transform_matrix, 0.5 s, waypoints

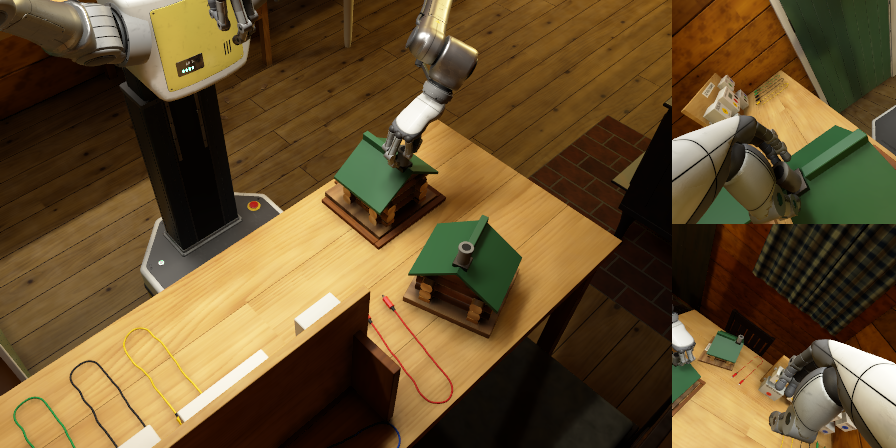R 467 -118 582, 0 0 -100, 100 1 0, 27, tips 15 29 134, 25 72 135, 7 72 135, -11 44 71. L 600 194 195, -1 0 -100, -1 100 0, 45, tips 14 -21 134, 25 -81 135, 7 -82 135, -11 -43 69. Base. Camera 1281 -606 1194, -48 42 -77, 66 75 0
right matrix: -0.010 1.000 0.005 0.467 1.000 0.010 -0.003 -0.118 -0.003 0.005 -1.000 0.582; gripper: 0.027; thumb: 0.015 0.029 0.134; index: 0.025 0.072 0.135; middle: 0.007 0.072 0.135; ring: -0.011 0.044 0.071
left matrix: -1.000 -0.012 -0.008 0.600 -0.012 1.000 -0.005 0.194 0.008 -0.005 -1.000 0.195; gripper: 0.045; thumb: 0.014 -0.021 0.134; index: 0.025 -0.081 0.135; middle: 0.007 -0.082 0.135; ring: -0.011 -0.043 0.069
base: 0.000 0.000 0.000

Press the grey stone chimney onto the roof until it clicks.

right matrix: -0.010 1.000 0.005 0.467 1.000 0.010 -0.002 -0.118 -0.002 0.005 -1.000 0.582; index: 0.025 0.073 0.135; ring: -0.011 0.044 0.070
left matrix: -1.000 -0.012 -0.008 0.600 -0.012 1.000 -0.005 0.194 0.008 -0.005 -1.000 0.236; thumb: 0.014 -0.020 0.134; index: 0.026 -0.081 0.135; middle: 0.007 -0.081 0.136; ring: -0.011 -0.043 0.071
